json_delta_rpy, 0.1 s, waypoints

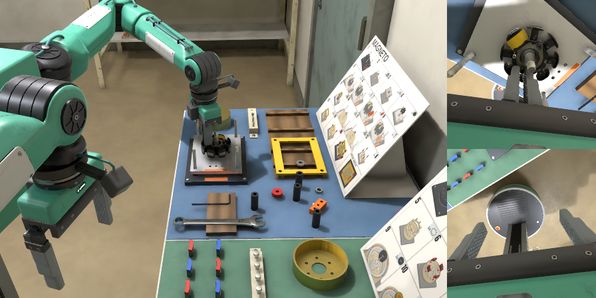R 403 -130 285, 0 0 -100, 0 -100 0, 110. L 351 480 64, 0 1 -100, 66 -75 0, 7. Base. Camera 730 -471 731, -27 78 -57, 95 31 -2

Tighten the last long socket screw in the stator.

{"right": {"position": {"x": -0.1, "y": -0.7, "z": -0.2}, "rotation": {"roll": 0.1, "pitch": -0.1, "yaw": 0.0}}, "left": {"position": {"x": -1.3, "y": 1.4, "z": -0.2}, "rotation": {"roll": -0.1, "pitch": 0.0, "yaw": -29.8}, "grip": 0.00}, "base": {"forward": 0.1, "left": -0.6, "turn_left": 0.0}}
